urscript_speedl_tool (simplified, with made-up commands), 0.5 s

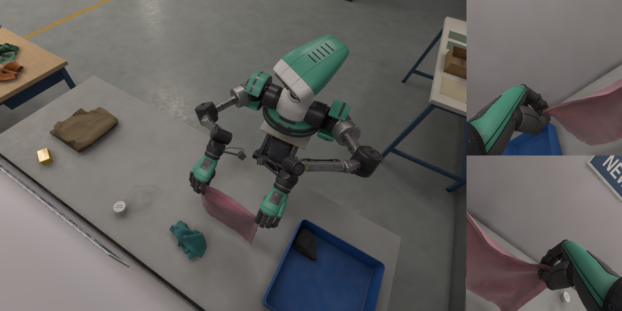R -72 835 413, -12 97 -22, -48 -25 -84, 0, tips 16 42 123, 21 57 125, 4 54 124, -13 51 122, -27 54 110. L 138 813 291, -14 97 -22, 48 26 84, 0, tips 16 -43 122, 21 -58 126, 4 -55 124, -12 -52 122, -27 -54 109. Base. Camera 1161, 4 82 57, 100 -5 0

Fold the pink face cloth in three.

right: speedl(in_tool([-0.007, 0.056, 0.054, 0.00, 0.00, 0.00]), a=5)
right: rq_move(255)
right: set_thumb([0.000, 0.000, 0.000])
right: set_index([0.000, 0.000, 0.000])
right: set_middle([0.000, 0.000, 0.000])
right: set_ring([0.000, 0.000, 0.000])
right: set_little([0.000, 0.000, 0.000])
left: speedl(in_tool([-0.006, -0.048, 0.051, 0.00, 0.00, 0.00]), a=5)
left: rq_move(255)
left: set_thumb([0.000, 0.000, 0.000])
left: set_index([0.000, 0.000, 0.000])
left: set_middle([0.000, 0.000, 0.000])
left: set_ring([0.000, 0.000, 0.000])
left: set_little([0.000, 0.000, 0.000])
set_base([0.000, 0.000, 0.000])
